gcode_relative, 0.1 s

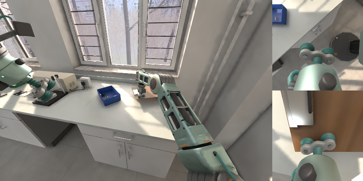R 680 -471 67, 0 1 -100, -10 -99 -1, 0. L 443 30 417, 11 -48 -87, -97 15 -20, 40. Camera 125 -49 555, 71 -47 -52, -55 -83 0

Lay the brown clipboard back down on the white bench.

T1 G91 G1 X2.8 Y-7.6 Z-13.9 A0.2 B-0.1 C-2.4 S0.0
